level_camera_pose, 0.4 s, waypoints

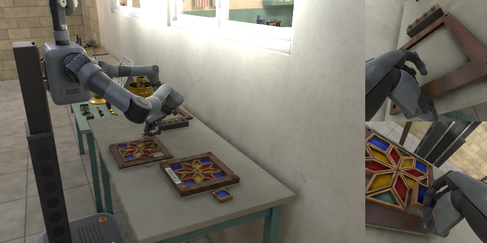R -162 679 1534, -9 100 -1, -99 -9 -10, 0, tips 17 38 107, 25 54 108, 6 45 64, -13 42 57. L -159 700 2042, 2 100 -2, -56 2 83, 28, tips 17 -16 108, 27 -77 109, 6 -44 75, -13 -40 67. Base. Camera 1547, -1 37 93, 100 2 0
R460670634491600499401491490000t500500500i500500500m500500500r500500500 L460675761502600498444502583028t500500500i500500500m500500500r500500500 B500500500

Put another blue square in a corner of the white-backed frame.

R460673634493600498401492489000t502506497i500495497r500499500 L460675760502600498444502583027
